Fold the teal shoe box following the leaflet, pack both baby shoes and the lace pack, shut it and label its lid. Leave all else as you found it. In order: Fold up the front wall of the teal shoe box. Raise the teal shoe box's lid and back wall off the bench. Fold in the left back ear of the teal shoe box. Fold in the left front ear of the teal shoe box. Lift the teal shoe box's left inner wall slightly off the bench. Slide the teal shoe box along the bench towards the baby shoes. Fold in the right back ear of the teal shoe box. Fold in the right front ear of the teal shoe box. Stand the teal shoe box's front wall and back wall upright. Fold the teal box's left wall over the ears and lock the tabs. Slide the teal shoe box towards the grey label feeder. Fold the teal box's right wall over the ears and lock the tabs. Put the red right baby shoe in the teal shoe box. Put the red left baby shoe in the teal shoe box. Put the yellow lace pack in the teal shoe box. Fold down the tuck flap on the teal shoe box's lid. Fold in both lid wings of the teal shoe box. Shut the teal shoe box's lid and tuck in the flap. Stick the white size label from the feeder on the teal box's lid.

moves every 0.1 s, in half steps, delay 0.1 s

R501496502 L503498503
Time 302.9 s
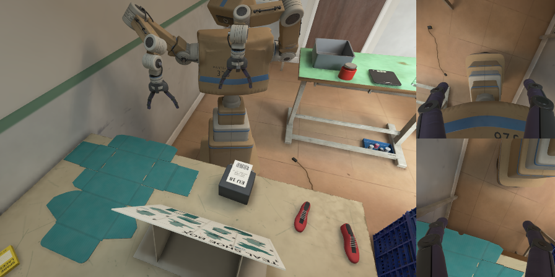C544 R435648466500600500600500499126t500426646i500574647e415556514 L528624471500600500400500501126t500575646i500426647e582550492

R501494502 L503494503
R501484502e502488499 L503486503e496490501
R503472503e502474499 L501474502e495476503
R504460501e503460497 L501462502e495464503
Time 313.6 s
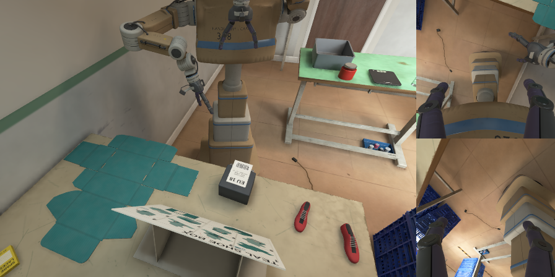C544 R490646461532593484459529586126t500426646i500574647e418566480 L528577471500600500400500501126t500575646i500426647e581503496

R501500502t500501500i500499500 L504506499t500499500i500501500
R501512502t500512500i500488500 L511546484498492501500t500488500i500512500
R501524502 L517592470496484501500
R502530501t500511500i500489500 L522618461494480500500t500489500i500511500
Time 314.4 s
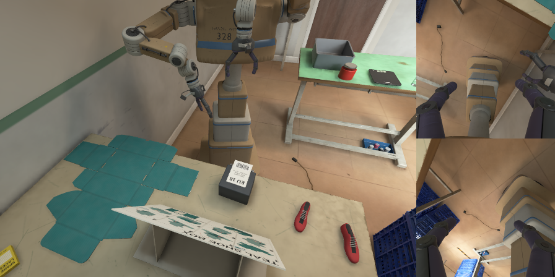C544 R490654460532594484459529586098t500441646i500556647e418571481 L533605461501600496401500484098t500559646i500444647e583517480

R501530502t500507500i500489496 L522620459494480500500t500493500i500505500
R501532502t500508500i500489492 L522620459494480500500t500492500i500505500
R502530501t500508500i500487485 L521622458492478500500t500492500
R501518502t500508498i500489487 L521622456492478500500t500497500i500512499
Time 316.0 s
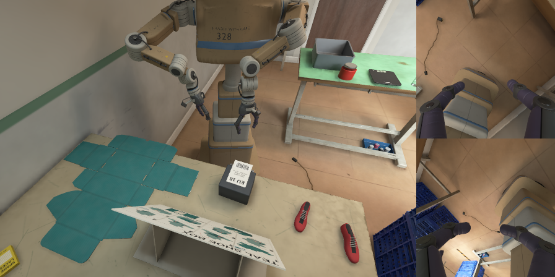C544 R490664460531593484459529587045t500468631i500530630e418578482 L541665439505599486412498453073t500546646i500456647e579565465

R502498501502500501500 B521498474
B525497468
B529497463
B534496457
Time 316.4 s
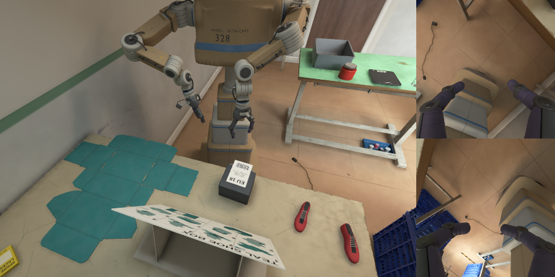C544 R483664455530594482466528590046t500468630i500531631e413577482 L533665430504599486409498459074t500546646i500455647e572565454

R502498501 B538496453
B540495450
B542495446
B544494444
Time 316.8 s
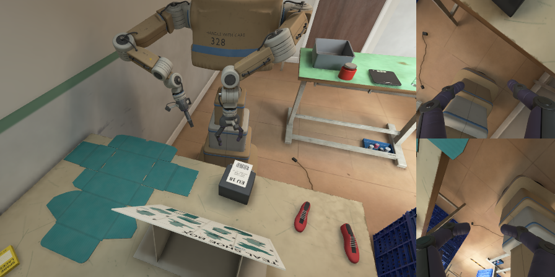C544 R470664448528594478478528593046t500468630i500531631e404577483 L516665416502599486404498471074t500546646i500455647e558565435

B547494441
B547494441
B549494438
B547494440
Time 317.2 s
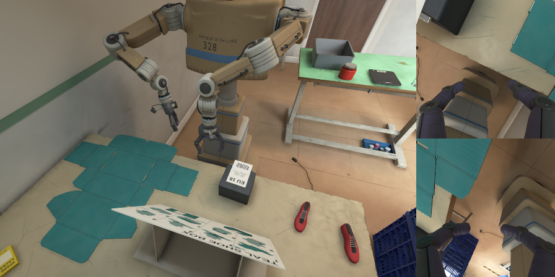C544 R452664441524594474493528596046t500468630i500531631e393577487 L492665402499599486401498487074t500546646i500455647e537565414

B547494440
B546494441
B545494443
B544494446
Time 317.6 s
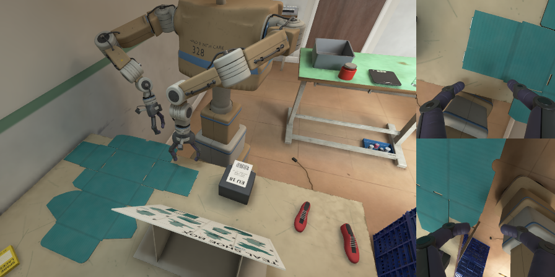C544 R433664437519594471510528595046t500468630i500531631e383577492 L466665392497599486400498504074t500546646i500455647e512565396

B541495448
B538496452
B534496457
B530496462
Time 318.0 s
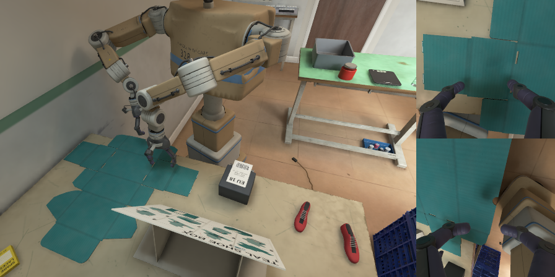C544 R415664436515594468524528593046t500468630i500531631e374577498 L441665387495599487402498519074t500546646i500455647e488565384

B526497467
B523498471
B518498477
B512499484
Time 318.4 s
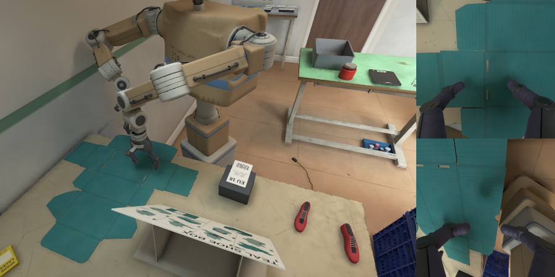C544 R404664437511594467533528590046t500468630i500531631e369577503 L425665386494599487404498529074t500546646i500455647e471565377

B508499490
hold
hold
hold
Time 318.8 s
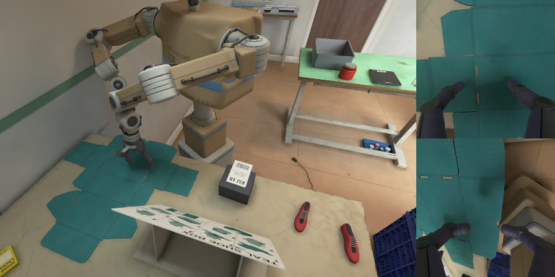C544 R400664438510594466536528589046t500468630i500531631e367577505 L419665386493599487405498532074t500546646i500455647e465565376

hold
hold
R501526502498502501500 L500526500501500498500
R502554507496502501500 L500552500499500498500e497556526
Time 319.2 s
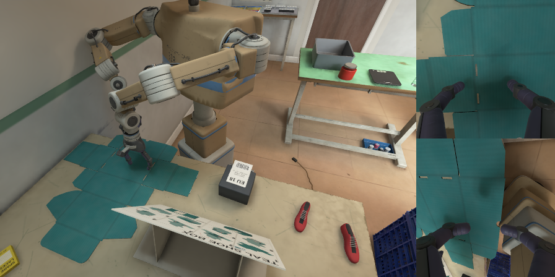C544 R400664438510594466536528589046t500468630i500531631e367577505 L419665386493599487405498532074t500546646i500455647e465565376

R502570507495502503500 L502558501e502566523
R501568504495502503500 L504548499e503556520
R502558501 L504534499e504538516
R503548497 L504524499e502528513
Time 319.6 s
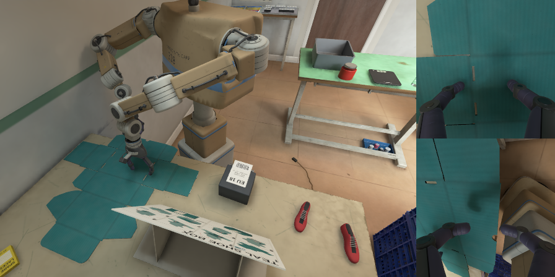C544 R400677439509593464536531588046t500468630i500531631e370586507 L419676386495599487405499532074t500546646i500455647e465576380

R501528490 Le500520508
R497510482 Li500500502
R492500477
R491496472t500498503 Lt500500501
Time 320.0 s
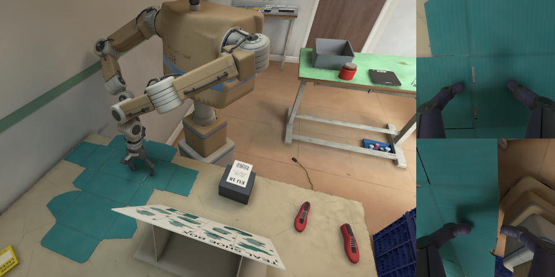C544 R400683437508592463537532587044t500470628i500531631e371590505 L419677385495599486405500532074t500546645i500455645e465578382

R495484480504498499500t500497503 Li500500503
R501470488509498496500t500497503
R503456484512498495500t500499501 L506518500
R502448478514496496500 Li500500503
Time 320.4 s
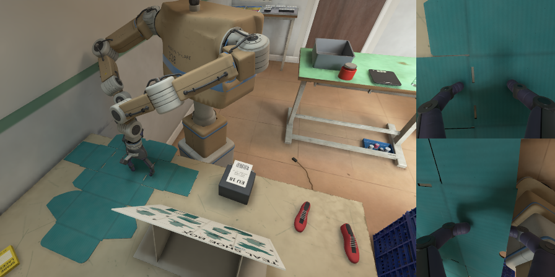C544 R398681434509593465536529589047t500468631i500532631e371588501 L419677386495599487405500532074t500545646i500455645e465578382

R501444469514496496500t500501499i500498499
R499440462514498496500 Li500500503
R496442457511498497500i500495498 L506518500501500502500i500500503
R496444451509500498500i500494498
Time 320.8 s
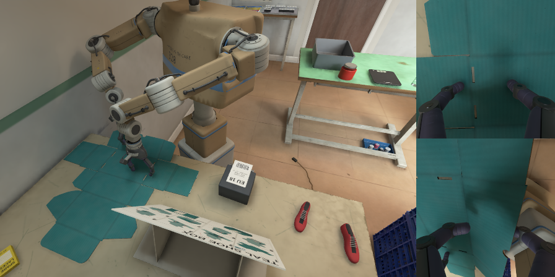C544 R398671429513596474535520592050t500468630i500535632e371581492 L419677386496599486405500532074t500545646i500455646e465578382

R493454444504500499500i500493497
R493462440502500499500
R489470436i500493498
R487480436502500501500i500493498 Li500499503
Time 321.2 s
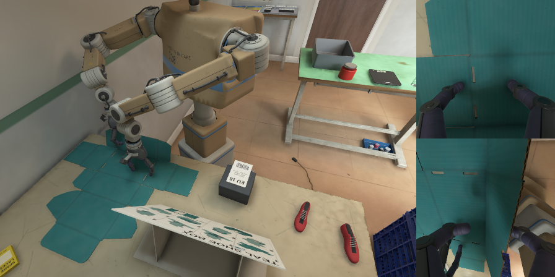C544 R396663419515596478534516592048t500469630i500533630e373576482 L419676385496599486405501532074t500546646i500455646e465578382

R487488438502500501500
R486498442502500501500
R486504448502500501500
R487510452i500495499 Li500498502
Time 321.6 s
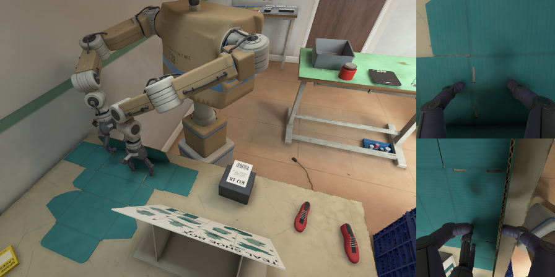C544 R393661407515597479534514593046t500468630i500531630e378574471 L419676385497599486405501532073t500546646i500456647e465578383

R489514459
R492516469500500500500
R495510480 Lt500499500i500497502
Ri500496500
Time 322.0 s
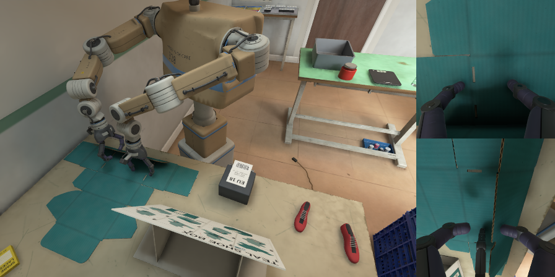C544 R391664399516597480534514593045t500468630i500530630e386575462 L419676385497599486405501532073t500546646i500456647e465578383

hold
Ri500497500
R504498501t500503500i500499500 Li500497501
R507496512i500500501
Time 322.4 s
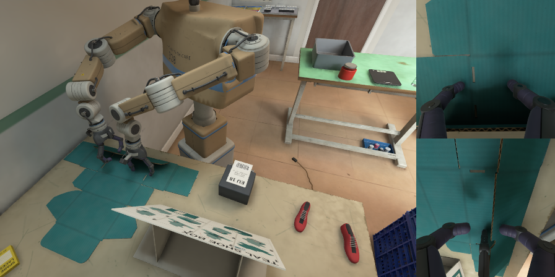C544 R390665398516597480534514593044t500468630i500529630e387575460 L419676385497599486405501532073t500546646i500456647e465578383

R512494524t500507500i500501500
R513494533i500501501 Li500497502
R513496533
R513496533t500503500 Li500497502
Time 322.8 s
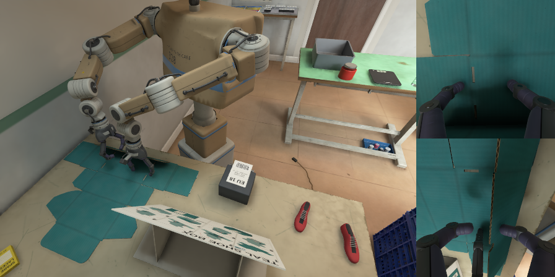C544 R392664402515597480534514593039t500474630i500529630e383575465 L419677385496599486405501532074t500546646i500455646e465578382

R514496531
R514494531t500502500
R514494531t500500499i500494498
R512494531
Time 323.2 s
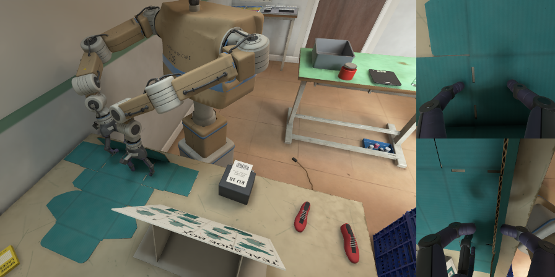C544 R394663408515597480534514593036t500477630i500530631e378575471 L419677385496599486405501532074t500546646i500455646e465578382

R511496532500500500500t500501499i500492498 L506514500i500496502
R511494532498500501500t500502499i500493498 L504496499t500499501
R513494533498500501500t500503499i500493498 L504472499i500496502
R515492534498500501500t500504499i500494498 L502450499
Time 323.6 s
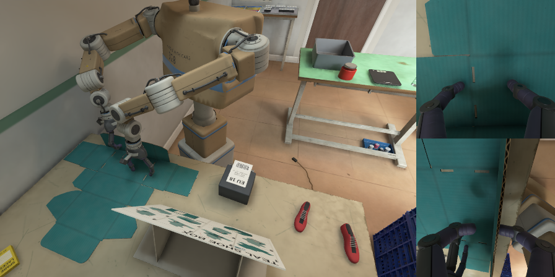C544 R396663415515597479534515593029t500478629i500524629e374576478 L419676386496599487405501532073t500545646i500455647e465577382

R516494532498500501500t500505499i500494498 L506438502503494505500t500501499i500501499
R510496522t500505499i500494499 L518446497507470512500t500501499i500503498
Rt500505499i500494499 L530454490512442522500
Rt500505499i500493499 L536458485515426527500i500502499
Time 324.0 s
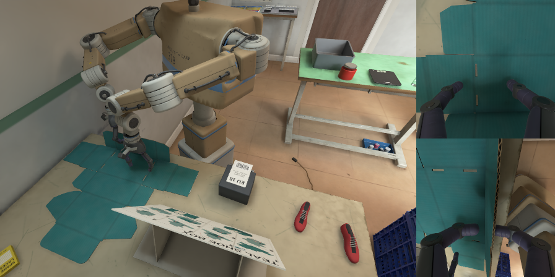C544 R398662420514596477534517592017t500483628i500517627e372576484 L420666385493599488403496524075t500545646i500453647e467571373

R505494497500500500500t500505499i500493498 L538458484517424528500
R502478501t500506499i500492498 L537460488517424528500
R501462502t500506499i500492498e494472498 L538460490516424530500
R503452503t500506498i500492497 L536460492514424529500e544492455
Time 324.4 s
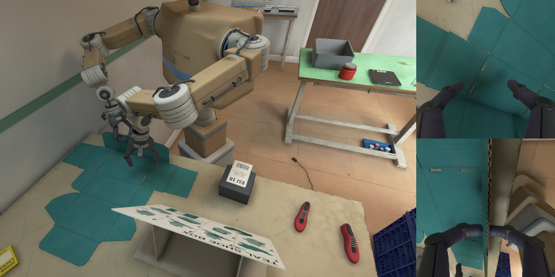C544 R398661420514596477534517592004t500489627i500510626e372575484 L426658382478597491407477471074t500546646i500455646e479570356

R505452506t500507498i500492497 L536462490517424528500e538484463
R507454512t500508497i500491496 L530470484523428528500e546496465
R510458522500498500500t500509496i500489495 L523480478529430529500e563514456
R515460527t500509495i500487493 L513494470537436530500e587536452
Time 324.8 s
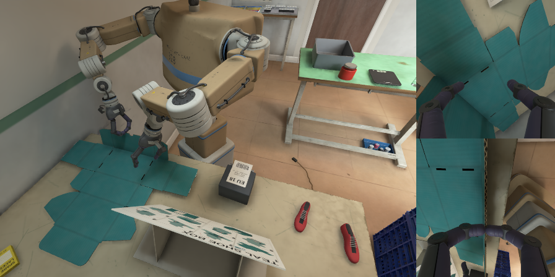C544 R398652421514596477534517592000t500492628i500508627e370569485 L432651380464592488441467427074t500546646i500455646e488569348

R515460527500498500500t500510494i500485492 L508502465542438533500e607552456
R514460525502498501500t500511493i500484490 L505506462544440534500
R513460527502496501500t500512492i500483489 L505508462544440536500
R513460527t500513491i500482488 L505508462544442536500
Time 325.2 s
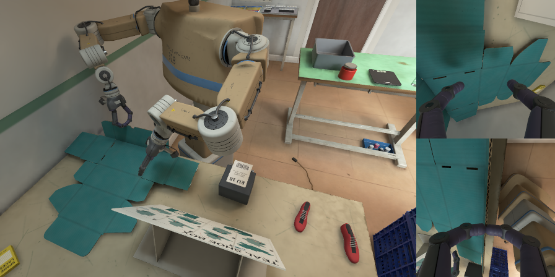C544 R401644427514596477533518593000t500493629i500507629e368565489 L434651373448585493486484402074t500546646i500455646e508578340

R513462527501498498500e496472515 L504506464544442536500
R509476519501498498500t500514490i500481486e496478507 L502506465543442538500
Ri500480485 L502506463543440538500
Rt500515489i500479485 L502508463543440538500
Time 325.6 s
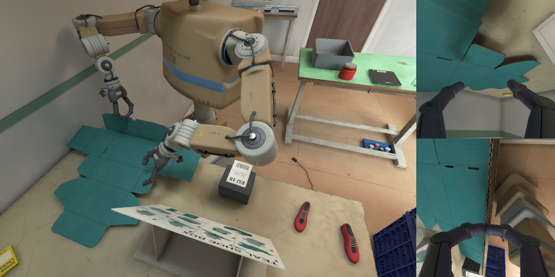C544 R403637431515596477531517593000t500493630i500508629e367559492 L434652365432573493528517405074t500546646i500455646e529587339

Ri500478484 L500508465543440538500
L500508465543440538500
Rt500516487i500477482 L499506466543440538500
L499506468543440538500e505550533
